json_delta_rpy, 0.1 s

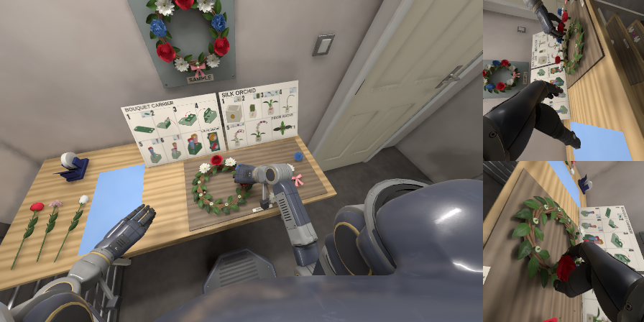R 426 -122 69, 34 -16 -93, 42 91 0, 29, tips 15 23 125, 24 69 126, 7 66 125, -10 41 63, -21 39 57. L 324 291 135, 64 24 -73, -44 89 -9, 96, tips 15 12 123, 21 -106 124, 4 -106 125, -13 -107 122, -28 -104 102. Base. Head -15 55. Camera 101 -18 709, 55 -15 -82, -26 -97 0

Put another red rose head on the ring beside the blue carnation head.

{"right": {"position": {"x": -0.1, "y": 0.3, "z": -2.1}, "grip": 0.26}}
